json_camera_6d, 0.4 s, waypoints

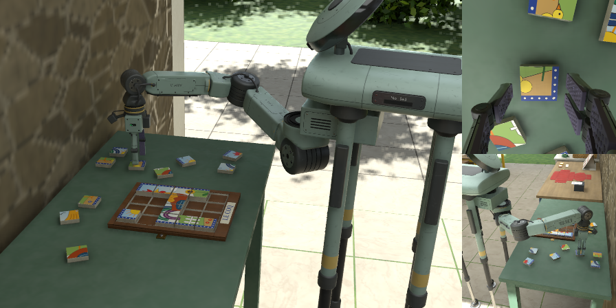R -306 3 1909, -2 91 41, 0 -41 91, 63. Base. Camera 1676, 2 -91 -41
{"arm": {"position": [-0.306, 0.003, 1.909], "rotation": [-1.000, -0.015, -0.008, -0.001, -0.407, 0.913], "gripper": 0.063}, "base": [0.000, 0.000, 0.000]}

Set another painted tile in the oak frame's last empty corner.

{"arm": {"position": [-0.306, 0.015, 1.915], "rotation": [-1.000, -0.017, -0.007, 0.000, -0.410, 0.912], "gripper": 0.064}, "base": [0.000, 0.000, 0.000]}
